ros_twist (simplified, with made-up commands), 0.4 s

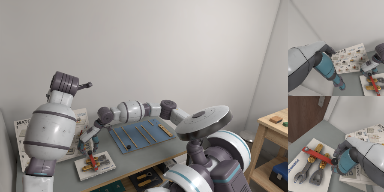R 747 235 76, 1 -1 -100, 33 94 0, 36, tips 21 30 153, 34 86 155, 9 86 154. L 660 397 449, 24 -8 -97, -97 -4 -24, 119, tips 22 14 152, 30 -130 154, 6 -130 154. Base. Camera -164 690 884, 64 -65 -40, -70 -71 3

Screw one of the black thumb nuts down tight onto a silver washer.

right_twist: {linear: {x: -0.001, y: 0.003, z: -0.002}, angular: {x: -0.01, y: 0.00, z: 1.48}}
right_gripper: {position: 0.036}
right_thumb: {thumb_x: 0.000, thumb_y: 0.000, thumb_z: 0.000}
right_index: {index_x: 0.000, index_y: 0.000, index_z: 0.000}
right_middle: {middle_x: 0.000, middle_y: 0.000, middle_z: 0.000}
left_twist: {linear: {x: 0.000, y: 0.000, z: 0.000}, angular: {x: 0.00, y: 0.00, z: 0.00}}
left_gripper: {position: 0.119}
left_thumb: {thumb_x: 0.000, thumb_y: 0.000, thumb_z: 0.000}
left_index: {index_x: 0.000, index_y: 0.000, index_z: 0.000}
left_middle: {middle_x: 0.000, middle_y: 0.000, middle_z: 0.000}
cmd_vel: {linear: {x: 0.000, y: 0.000}, angular: {z: 0.000}}
